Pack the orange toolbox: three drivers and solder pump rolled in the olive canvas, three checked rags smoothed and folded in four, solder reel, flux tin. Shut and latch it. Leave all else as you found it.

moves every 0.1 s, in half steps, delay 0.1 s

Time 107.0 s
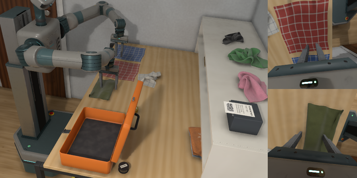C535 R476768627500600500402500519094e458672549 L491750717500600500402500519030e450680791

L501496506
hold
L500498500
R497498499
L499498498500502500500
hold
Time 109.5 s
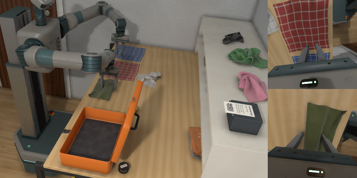C535 R476769627500600500402500519079e458673549 L491750718500600500402500520030e449680792

R499498498500500500497
hold
R497498499500500500497
R497498499
R497498499500500500497
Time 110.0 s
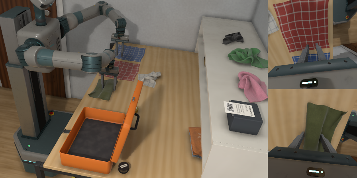C535 R476769627500600500402500519073e458673549 L491750718500600500402500520030e449680792

hold
R499498498500500500497
hold
R497498499502500499497
hold
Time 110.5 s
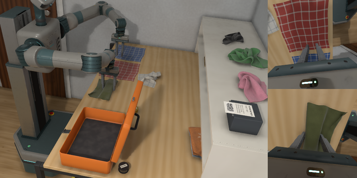C535 R476769627500600501402500519065e458673549 L491750718500600500402500520030e449680792

R497498499500500500497
hold
R499500498500500500497
hold
R499498498500500500497
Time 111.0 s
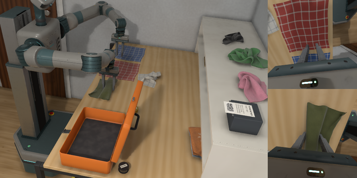C535 R476769627500600501402500519059e458673549 L491750718500600500402500520030e449680792

R497498499
R497498499500500500497
hold
R499498498500500500497
hold
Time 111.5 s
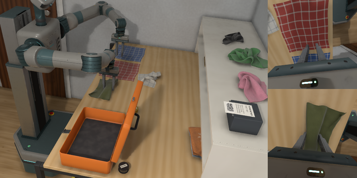C535 R476769627500600500402499519051e458673549 L491750718500600500402500520030e449680792

R499498498500500500497
hold
R497500499500500500497
R497500499500500500496
R497498499500500500496
